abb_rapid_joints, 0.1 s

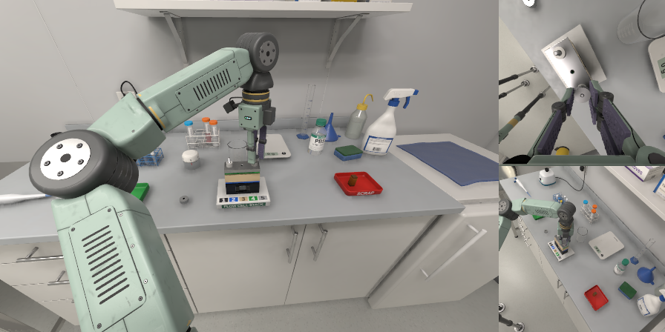R joints -23 115 68 89 63 110 -118, 644 -220 149, 0 0 -100, 67 -74 0, 24. Torso joints 573. Base. Camera 237 -34 420, 76 -32 -57, -39 -92 0
MoveAbsJ [-23.0,115.4,68.3,89.3,63.2,110.0,-118.4], vmax, fine, tool0;
g_MoveTo 24.5;
Set_torso [573.2];
Set_base [0.0,0.0,0.0];

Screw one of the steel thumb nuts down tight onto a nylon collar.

MoveAbsJ [-21.5,112.4,65.6,89.1,66.1,113.0,-92.8], vmax, fine, tool0;
g_MoveTo 18.1;
Set_base [-0.1,0.0,0.0];
